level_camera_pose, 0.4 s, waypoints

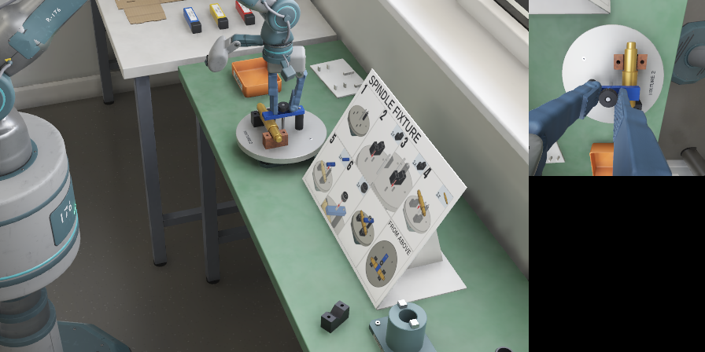R 28 1121 1691, 0 100 0, -100 0 -1, 25. Base. Camera 1235, 0 62 79, 100 0 0
R507780673500600500400500499025 B500500500

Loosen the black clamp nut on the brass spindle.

R508780670500600500443499418000
